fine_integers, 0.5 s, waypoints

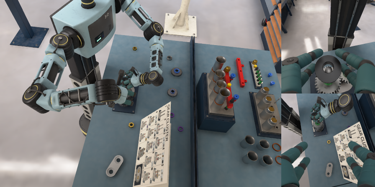R 420 -290 1356, -10 50 -86, 98 19 0, 79, tips 19 -48 131, 19 48 131, -19 48 131, -19 -48 131. L 273 -61 1108, -86 -12 -50, -14 99 0, 22, tips 18 21 129, 19 -17 128, -19 -32 131, -19 32 131. Base. Camera 712 -687 2113, -25 49 -83, 87 50 3
42046,-29040,135607,-17154,-20715,-4640,7936,1864,-4798,13105,1857,4758,13107,-1857,4785,13125,-1857,-4766,13131,27284,-6061,110755,1451,-20872,791,2210,1843,2101,12860,1857,-1729,12773,-1857,-3212,13093,-1857,3234,13110,0,0,0

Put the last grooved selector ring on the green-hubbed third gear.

42046,-29051,135604,-17159,-20730,-4647,7965,1864,-4813,13104,1857,4792,13104,-1857,4819,13122,-1857,-4794,13129,27204,-5976,104906,1446,-20876,791,2221,1841,2065,12899,1857,-1735,12767,-1857,-1588,12729,-1857,1575,12762,-9,1,1
